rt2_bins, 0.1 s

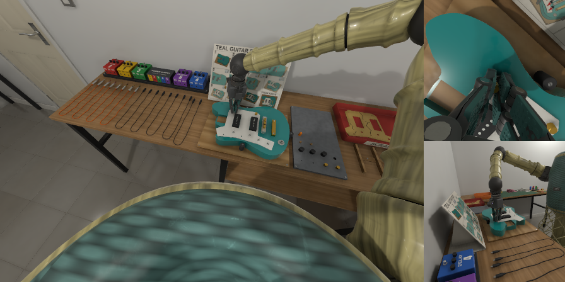R 736 -34 79, 0 0 -100, 24 -97 0, 7. Base. Head 7 55. Camera 121 8 636, 57 7 -82, 12 -99 0

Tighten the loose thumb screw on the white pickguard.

0 128 127 128 127 128 86 255 128 128 128 128 128
